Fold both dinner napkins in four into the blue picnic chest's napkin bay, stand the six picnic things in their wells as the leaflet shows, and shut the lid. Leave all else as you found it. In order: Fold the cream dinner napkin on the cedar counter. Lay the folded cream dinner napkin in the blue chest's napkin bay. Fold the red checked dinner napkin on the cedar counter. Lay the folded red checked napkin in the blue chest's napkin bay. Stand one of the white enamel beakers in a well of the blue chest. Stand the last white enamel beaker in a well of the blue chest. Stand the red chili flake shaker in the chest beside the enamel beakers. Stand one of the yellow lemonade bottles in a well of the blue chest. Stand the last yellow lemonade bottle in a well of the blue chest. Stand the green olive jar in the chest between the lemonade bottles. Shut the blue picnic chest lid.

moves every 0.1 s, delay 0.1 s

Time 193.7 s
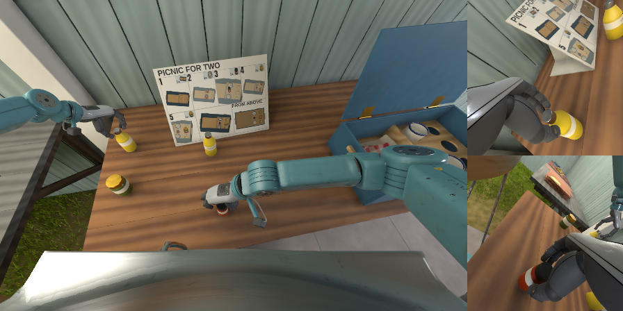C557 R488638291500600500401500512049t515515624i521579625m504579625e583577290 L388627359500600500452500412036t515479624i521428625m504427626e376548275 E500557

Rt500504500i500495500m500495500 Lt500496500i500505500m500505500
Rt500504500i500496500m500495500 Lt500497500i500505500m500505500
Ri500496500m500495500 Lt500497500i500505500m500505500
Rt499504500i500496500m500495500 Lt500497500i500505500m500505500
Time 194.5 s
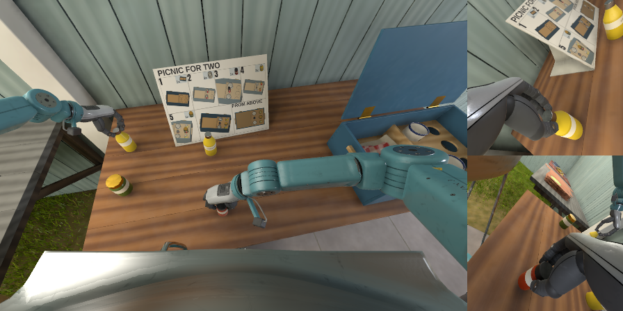C557 R488638291500600500401500512031t515522625i521568625m504568626e583577290 L388627359500600500452500412019t515472624i521436625m504439626e376548275 E500557

Rt501510498i500496499m500498499 Lt501492498i500507498m500503498
Rt501513497i499493498m500496498 Lt501493498m500502498
Lt501492498m500502499
Ri500492498m500494498
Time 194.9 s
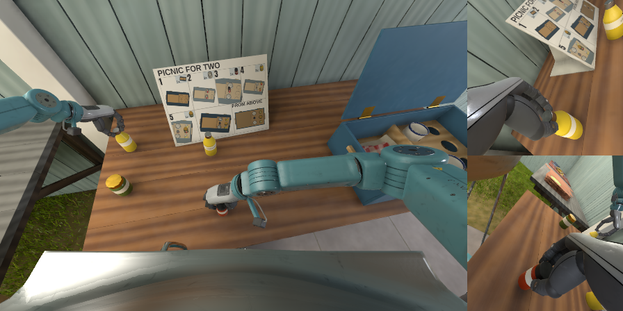C557 R488638291500600500401500512030t515524624i521568625m504569625e583577290 L388627359500600500452500412018t515472624i521438625m504440625e376548275 E500557

Rt500508498i500495499m500496499
Li499505499m500503499
R500498500 L500497500
R500493500 L500493500
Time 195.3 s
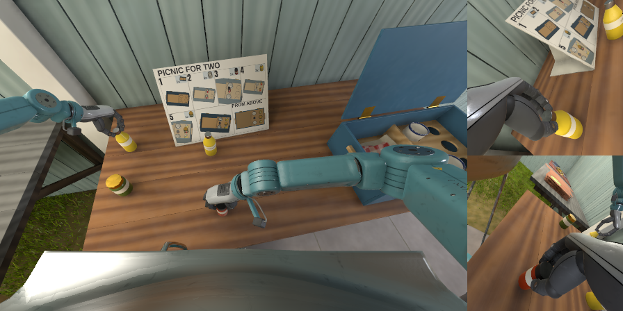C557 R488638291500600500401500512030t515524624i521568625m504568625e583577290 L388627359500600500452500412018t515471624i521438625m504439625e376548275 E500557

R500483500 L500482500
R501473500 L502473499500501500500t501491498i500506498
R505468503500502500500 L511467492499502500500t501490497i500507498m500504498
R511469507500504500500t501510498i500494499m500495499 L522468484499504500500t501489497e488478484
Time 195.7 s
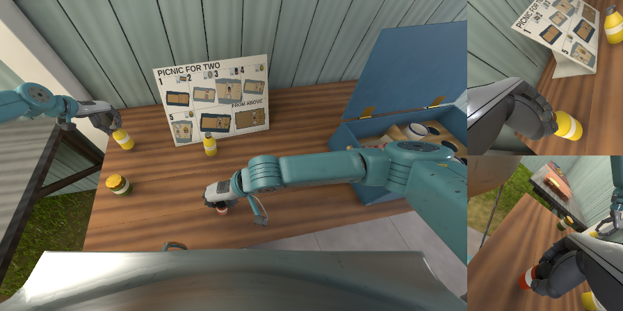C557 R488631291500600500401500512030t515524624i521568625m504568625e584574291 L388621359500600500452500412018t515471624i521438625m504440625e375544273 E500557

R518475511500505500500t501511498i500493499 L532473476500506500500t501488497i500508498m500505498e488478483
R522480513500506501500t501512498 L539480472500507500500e489484480
R523483514500508501500 L544482471500508500500
R523484514500508500500i499493498 L545483472499508500500
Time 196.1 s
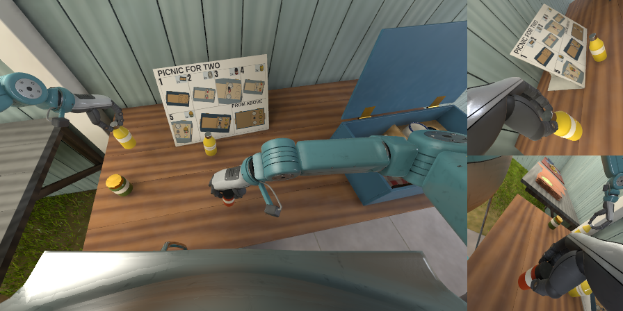C557 R495620295500600500402500519029t515524624i521567625m504568626e591568291 L400610350499600500445500416016t516471624i522438625m504440625e370536266 E500557

R524483516500508500500m501495498 L546482475499508500500
R524483516500509500500 L547482477500508499500
R524483516500509500500e520483493 L548482477500508499500
R524483515500508499500 L547483476499508500500
